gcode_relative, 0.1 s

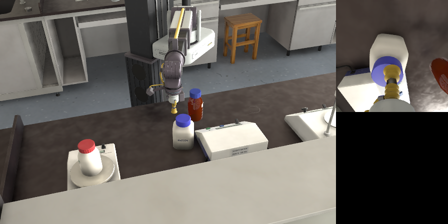R 380 -587 1016, 0 0 -100, -78 63 0, 0. Camera 1039 -1507 1837, -49 65 -59, 82 58 -4

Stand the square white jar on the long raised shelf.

G91 G1 X2.6 Y1.0 Z-7.1
